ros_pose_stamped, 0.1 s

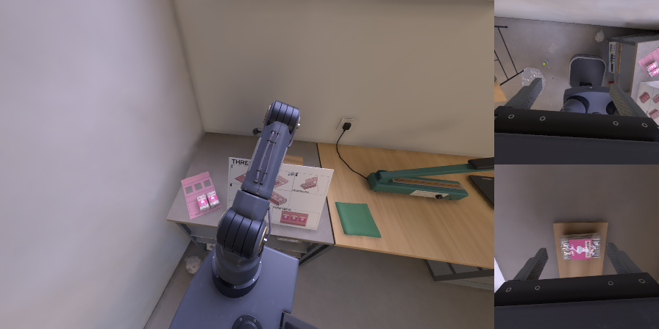R 111 -744 72, 0 0 -100, 25 -97 0, 96. L 411 171 548, 0 0 -100, 0 -100 0, 110. Base. Head -70 51. Camera -2 -74 777, 22 -59 -77, -94 -35 0
right_pose: {position: {x: 0.1114, y: -0.7440, z: 0.0723}, orientation: {x: -0.992, y: -0.127, z: -0.003, w: 0.002}}
right_gripper: {position: 0.0961}
left_pose: {position: {x: 0.4109, y: 0.1714, z: 0.5484}, orientation: {x: -1.000, y: 0.000, z: 0.001, w: 0.000}}
left_gripper: {position: 0.1100}
base: {forward: 0.0000, left: 0.0000, turn_left: 0.000}
head: {pan: -1.214, tilt: 0.884}

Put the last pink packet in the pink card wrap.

right_pose: {position: {x: 0.1021, y: -0.7525, z: 0.0621}, orientation: {x: -0.993, y: -0.118, z: -0.002, w: -0.001}}
left_pose: {position: {x: 0.4106, y: 0.1713, z: 0.5485}, orientation: {x: -1.000, y: 0.000, z: 0.000, w: 0.000}}
head: {pan: -1.212, tilt: 0.883}
